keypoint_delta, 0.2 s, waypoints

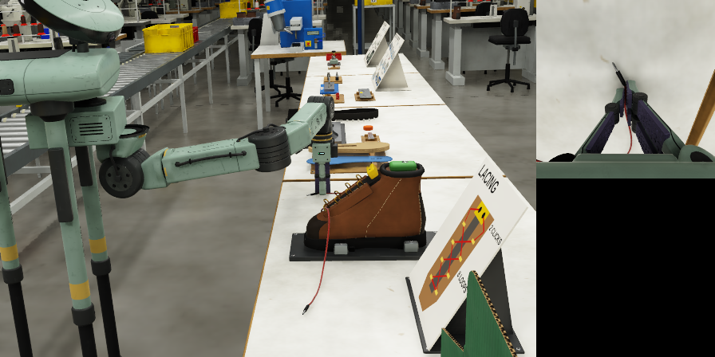R 132 630 1938, 0 100 0, 9 0 100, 2. Base. Camera 647, -1 29 96, 100 5 0

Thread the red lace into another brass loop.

R500496499499501504499501495 B500500500
